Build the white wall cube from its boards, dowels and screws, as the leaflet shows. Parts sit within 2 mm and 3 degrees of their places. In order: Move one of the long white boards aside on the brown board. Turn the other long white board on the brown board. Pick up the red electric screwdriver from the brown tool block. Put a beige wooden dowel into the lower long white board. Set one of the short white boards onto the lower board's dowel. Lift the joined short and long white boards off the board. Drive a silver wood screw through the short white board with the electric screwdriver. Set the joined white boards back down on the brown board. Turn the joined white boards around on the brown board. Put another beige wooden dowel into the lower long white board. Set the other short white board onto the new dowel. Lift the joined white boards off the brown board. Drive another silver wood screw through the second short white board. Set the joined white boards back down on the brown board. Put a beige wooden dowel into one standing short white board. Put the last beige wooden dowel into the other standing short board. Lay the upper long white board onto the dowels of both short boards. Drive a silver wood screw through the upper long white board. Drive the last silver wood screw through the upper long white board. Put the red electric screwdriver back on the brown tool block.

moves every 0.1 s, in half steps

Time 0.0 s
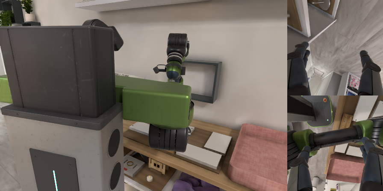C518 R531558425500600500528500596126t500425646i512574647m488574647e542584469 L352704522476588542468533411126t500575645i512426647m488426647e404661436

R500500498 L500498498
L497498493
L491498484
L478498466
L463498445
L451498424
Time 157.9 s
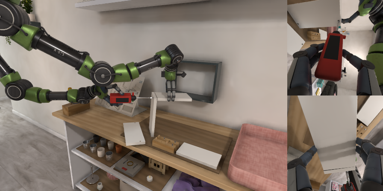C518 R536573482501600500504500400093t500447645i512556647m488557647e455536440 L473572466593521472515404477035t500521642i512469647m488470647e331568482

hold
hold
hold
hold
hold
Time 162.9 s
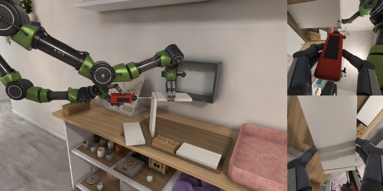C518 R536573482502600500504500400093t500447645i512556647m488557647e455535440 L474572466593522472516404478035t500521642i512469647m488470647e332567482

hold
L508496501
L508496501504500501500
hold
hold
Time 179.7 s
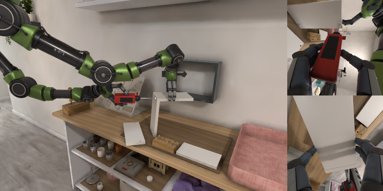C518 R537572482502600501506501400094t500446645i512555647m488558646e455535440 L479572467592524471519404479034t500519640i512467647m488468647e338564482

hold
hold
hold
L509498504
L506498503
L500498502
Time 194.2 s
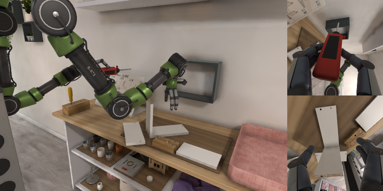C518 R536585476499600500520500402104t500439647i512560648m488561648e472565420 L447546517597520513522404482035t500520641i512468647m488468647e333578452

R456640529t500495498i500506499m500504499
R457632527i500508498
R464606520
R473578515
R484544507
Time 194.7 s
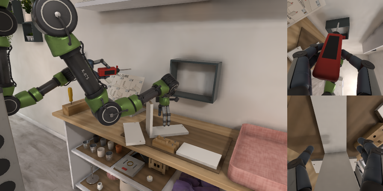C518 R529609482500600500520500402113t500434645i512565647m488564647e462570418 L447546517597520513522404482035t500520641i512468647m488468647e333578452

hold
hold
hold
hold
R498508500
R496522501
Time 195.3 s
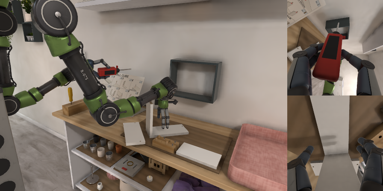C518 R528612482500600500520500402114t500434645i512565646m488565647e461571417 L447546517597520513522404482035t500520641i512468647m488468647e333578452

R496544501500498498500
R496558501
R496562499
R496558499
R496544499
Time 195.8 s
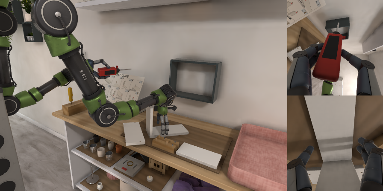C518 R528623483500600500521500402114t500434645i512565646m488565647e460571417 L447546517597520513522404482035t500520641i512468647m488468647e333578452

R496530499
R498516500
hold
Lt500468481i500534489
hold
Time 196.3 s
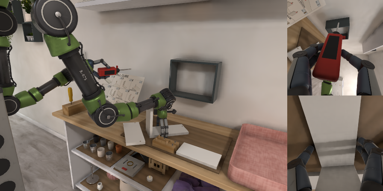C518 R527627483500600500521500402114t500434645i512565646m488565647e460572416 L447546517597520513522404482035t500520641i512468647m488468647e333578452

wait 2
Rt500504500i500495500m500497499
Rt500505500m500496499
Rt500505500i500495500m500496500
Rt500505500i500495500m500495500
Rt500505500i500494500m500494500
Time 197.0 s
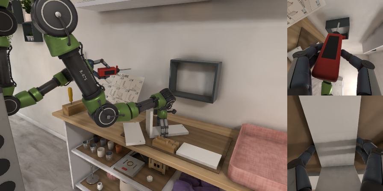C518 R527627483500600500521500402102t500440645i512559646m488560647e460572416 L447546517597520513522404482034t500519641i512467648m488468648e333578452

Rt500505500i500494500
Rt500505500i500499500m500499500
Rt500508501i500493501m500493501
Rt500524500i500481501m500481501
Rt500539496i500468499m500468499
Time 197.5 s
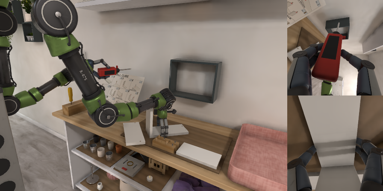C518 R527627483500600500521500402095t500444645i512556646m488556646e460572416 L447546517597520513522404482034t500519641i512467648m488468648e333578452

R498496498t500543494i500465498m500465498
R498490498t500544493i500464497m500464497
R498482498
R498466500t500543493i500463497
R498456500
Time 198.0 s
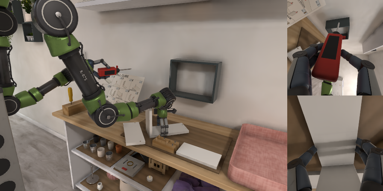C518 R528625483501600500521500402093t500446645i512556646m488556647e459572416 L447546517597520513522404482034t500519641i512467648m488468648e333578452

R496454499
R498460500
R498472500
hold
hold
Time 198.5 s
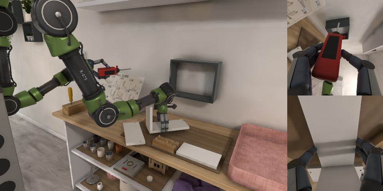C518 R527619483501600500521500402093t500446645i512556646m488556647e460572417 L447546517597520513522404482034t500519641i512467648m488468648e333578452

hold
hold
R498492500502492498500
R502490502505486495500
R505486505506472489500
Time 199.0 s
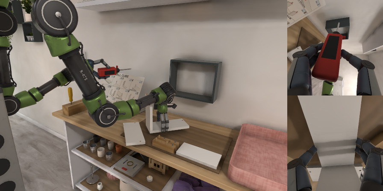C518 R528619483501600501524501403093t500446645i512556646m488556647e460572416 L447546517597520513522404482034t500519641i512467648m488468648e333578452

R507484507507458483500
R509484508506446479500
R511484506502440478500
R512486502496436477500
R512486500492436478500
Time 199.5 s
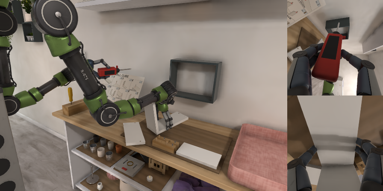C518 R530616484514599507555498417093t500446645i512556646m488556647e461571417 L447546517597520513522404482034t500519641i512467648m488468648e333578452

R513486498490436476500
R513486498490438474500
R514486499489438472500
R515486497489440470500
R515486497489440470500
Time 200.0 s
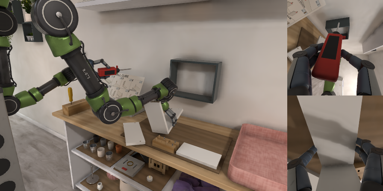C518 R534615484529595509583480448093t500446645i512556646m488556647e463570420 L447546517597520513522404482034t500519641i512467648m488468648e333578452

R513488496492440468500
R515488497493438468500
R515490495493438468500
R516490493495438471500
R516492493497438473500
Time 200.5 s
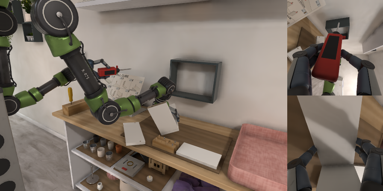C518 R538613484543588521590459488093t500446645i512556646m488556647e461570419 L447546517597520513522404482034t500519641i512467648m488468648e333578452

R516492493498436475500
R518492493498434479500
R517494495499432484500
R517496495499432486500
R517498495496432487500
